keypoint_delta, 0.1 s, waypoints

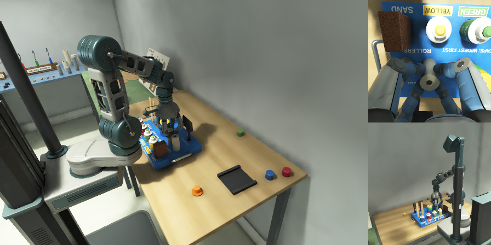R -112 572 833, 0 100 0, 26 0 97, 25, tips 0 -22 157, 22 0 156, 0 22 157, -22 0 156. Base. Camera 676, -4 53 85, 100 8 0

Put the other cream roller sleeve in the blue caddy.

R500502500496500483505500517t500492501i509500501m500509500r491500500 B500500500
